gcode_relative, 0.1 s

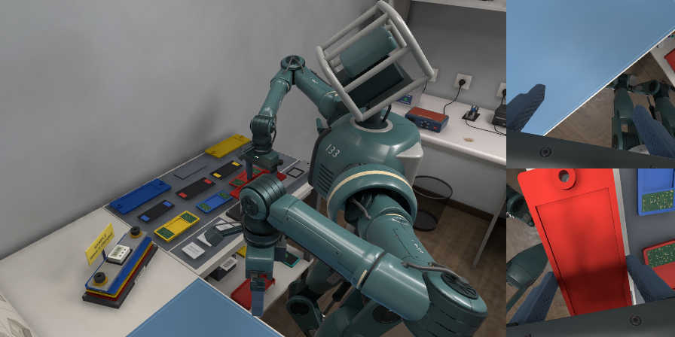R 304 -214 99, 0 0 -100, 82 -57 -1, 86. L 274 370 260, 0 0 -100, 0 -100 0, 110. Base. Camera 254 886 849, 6 -84 -54, -100 -8 2

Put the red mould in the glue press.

T1 G91 G1 X-0.2 Y-0.2 Z-6.0 A0.0 B0.0 C0.0 S77.8
